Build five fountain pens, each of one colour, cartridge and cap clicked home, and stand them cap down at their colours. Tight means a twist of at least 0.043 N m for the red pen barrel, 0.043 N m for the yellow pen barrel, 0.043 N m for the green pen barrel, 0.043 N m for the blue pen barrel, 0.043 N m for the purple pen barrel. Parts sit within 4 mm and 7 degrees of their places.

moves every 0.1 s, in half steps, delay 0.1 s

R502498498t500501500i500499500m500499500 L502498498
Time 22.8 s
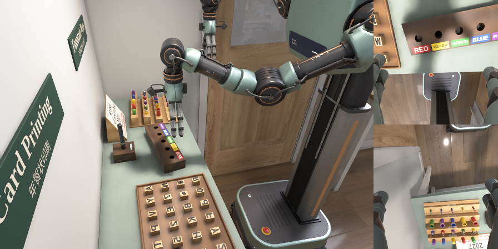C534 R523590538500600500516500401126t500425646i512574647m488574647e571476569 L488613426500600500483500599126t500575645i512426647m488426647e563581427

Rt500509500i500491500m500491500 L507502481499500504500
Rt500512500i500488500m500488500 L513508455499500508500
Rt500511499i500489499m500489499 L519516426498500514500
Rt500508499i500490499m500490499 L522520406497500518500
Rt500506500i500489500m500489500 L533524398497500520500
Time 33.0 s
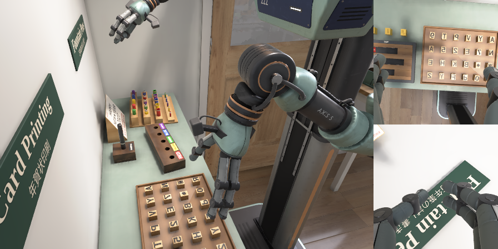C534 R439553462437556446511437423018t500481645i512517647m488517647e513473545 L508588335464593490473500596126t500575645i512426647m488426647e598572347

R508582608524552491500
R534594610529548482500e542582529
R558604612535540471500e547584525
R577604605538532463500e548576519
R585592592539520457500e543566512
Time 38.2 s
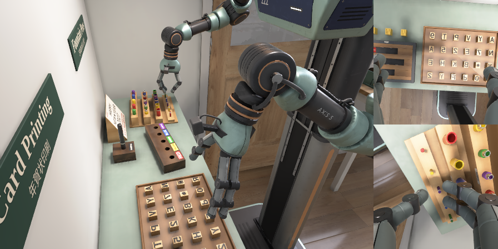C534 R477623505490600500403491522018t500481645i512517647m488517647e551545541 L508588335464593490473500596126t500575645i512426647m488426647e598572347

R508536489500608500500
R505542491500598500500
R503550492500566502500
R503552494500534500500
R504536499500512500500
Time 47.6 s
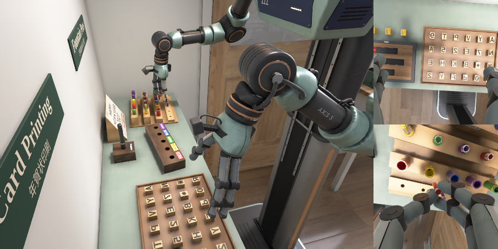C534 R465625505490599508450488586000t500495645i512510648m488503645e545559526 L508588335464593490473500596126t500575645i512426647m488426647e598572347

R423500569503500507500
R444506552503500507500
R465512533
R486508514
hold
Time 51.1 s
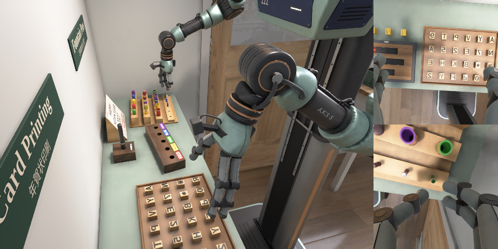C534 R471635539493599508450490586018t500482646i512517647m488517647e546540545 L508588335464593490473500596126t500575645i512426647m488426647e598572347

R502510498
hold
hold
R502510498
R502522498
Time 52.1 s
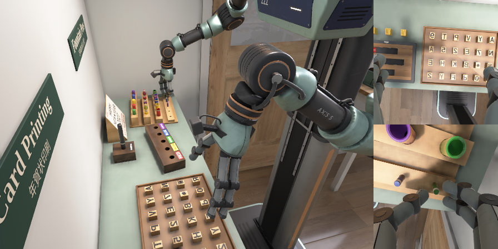C534 R471644539493599508450490586018t500482646i512517647m488517647e546549537 L508588335464593490473500596126t500575645i512426647m488426647e598572347

hold
Rt500505500i500496500m500496500
R502498498498500500500i500495500m500495500
Rt500505500i500495500m500495500
Rt500505500i500495500m500495500
Rt500505500i500495500m500495500
Rt500505500i500495500m500495500
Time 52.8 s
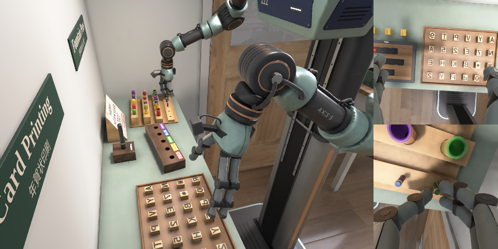C534 R471644538493600507450491586006t500488646i512512647m488511647e546549537 L508588335464593490473500596126t500575645i512426647m488426647e598572347

Rt500505500i500495500m500495500
Rt500502499i500498499m500499499
R502492500t500505497i500495497m500497498
R502468500t500509495i500491496m500495497
R501438496t500510495i500491496m500495497
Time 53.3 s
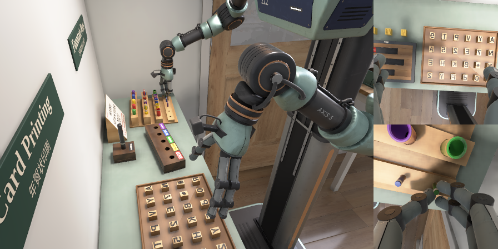C534 R471644539493600507450491586000t500492646i512509647m488506646e546549537 L508588335464593490473500596126t500575645i512426647m488426647e598572347

R493416479500500502500i500490496m500495498
R484414457500500502500m500497499
R468438427501500504500
R460472405501500504500
R453490394501500506500
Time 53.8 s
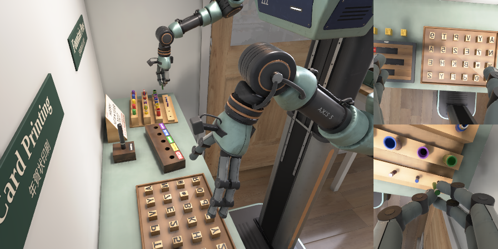C534 R467626531492599508450489586000t500494645i512509647m488503644e544540544 L508588336464593490473500596126t500575645i512426647m488426647e598572347

R451496394501500506500
R453498396501500506500
R458500401501500506500
R470506427
R481512453502500502500
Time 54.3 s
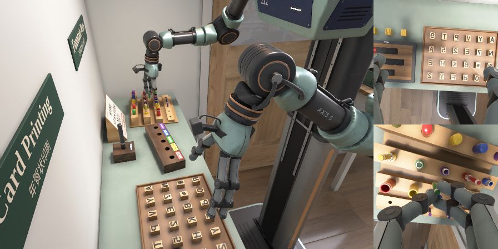C534 R455625504487599509451486586000t500494645i512509647m488503644e539562520 L507588335464593490473500596126t500575645i512426647m488426647e598572347

R493510481
hold
hold
hold
hold
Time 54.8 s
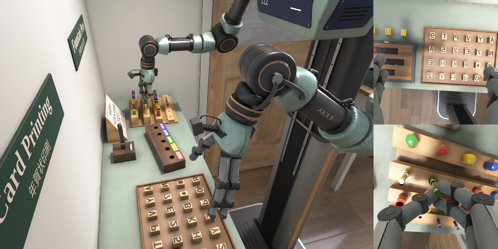C534 R452627497486599509451485586000t500494645i512509647m488503644e537566512 L508588335464593490473500596126t500575645i512426647m488426647e598572347

hold
R502500500498500500500
R502506502498500498500
R502512502t500507497i500489495
R502512500
R502508498
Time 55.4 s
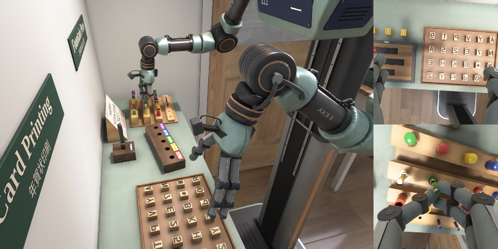C534 R452629498487599509451486586000t500493645i512509647m488503644e537566512 L508588335464593490473500596126t500575645i512426647m488426647e598572347

hold
hold
hold
R502502500t500504499i500495498m500499500
R502504500t500501500i500499500m500499500
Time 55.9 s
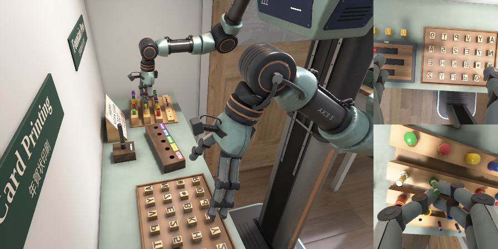C534 R452630498487599509450486586000t500493645i512509647m488503644e537566511 L508588335464593490473500596126t500575645i512426647m488426647e598572347

Rt500499500i500502500m500502500
R502496500t500497500i500503500m500503500
R502476500t500496500i500503500m500504500
R506458503t500491500i500507500m500509501
R519462511i500505500m500510502
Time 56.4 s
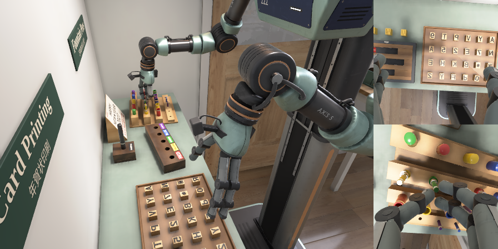C534 R452628498487599509450486586003t500489645i512513647m488506645e537566511 L508588335464593490473500596126t500575645i512426647m488426647e598572347

R537476526498500498500m500509502
R559492541499500494500
R577500556499500494500t500499500
R582506559499500494500m500502500
R579510556499500494500
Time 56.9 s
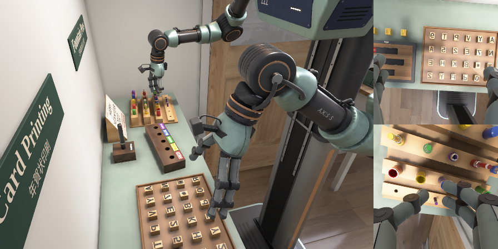C534 R465625507490599508450488586017t500482645i512517647m488516647e544559526 L508588335464593490473500596126t500575645i512426647m488426647e598572347

R559528541
R539546526499500496500
R519558511
R508554503
R502534498
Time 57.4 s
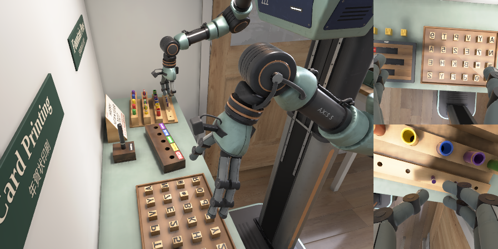C534 R476635515493600507450491586018t500482645i512517647m488517647e551552535 L508588335464593490473500596126t500575645i512426647m488426647e598572347

hold
hold
hold
R504510501
R504522501502502502500
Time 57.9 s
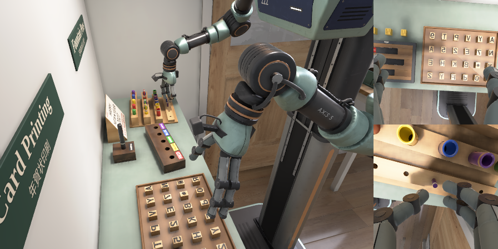C534 R476638515493600507450490586018t500482645i512517647m488517647e552555532 L508588335464593490473500596126t500575645i512426647m488426647e598572347

R502526498
R502522498
R502512498
R502504498
hold
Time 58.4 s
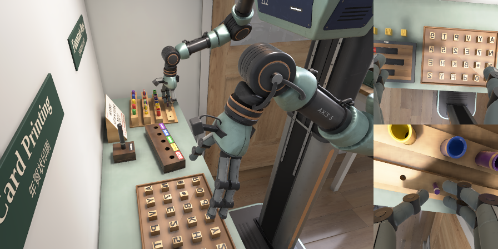C534 R476644515493599508450489586018t500482645i512517647m488517647e553558528 L508588335464593490473500596126t500575645i512426647m488426647e598572347

hold
R502498500500498498500t500504500i500495500m500496500
Rt500505500i500494500m500495500
R502498500t500505500i500494499m500495500
Rt500505500i500494499m500495500
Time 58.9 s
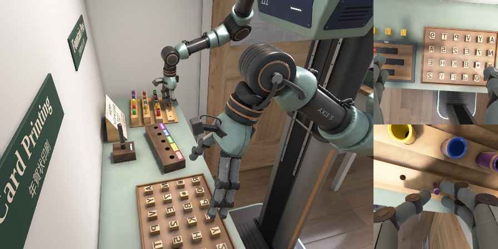C534 R476644515494599508450490586010t500486645i512513647m488514647e552558528 L508588335464593490473500596126t500575645i512426647m488426647e598572347

Rt500505500i500494500m500495500
Rt500505500m500495500
Rt500501500i500501500m500495500
R502494500t500501500i500498499m500499500
R502472500t500505498i500494498m500498499
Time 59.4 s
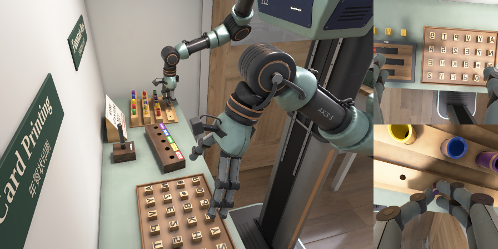C534 R476644515493599508450490586001t500490646i512510647m488507647e552558528 L508588335464593490473500596126t500575645i512426647m488426647e598572347

R500446500t500509496i500491497m500495497
R488424496t500511495i500490496m500494497
R471416492500500502500
R443436488501500504500i500489495
R418464482501500506500m500497499
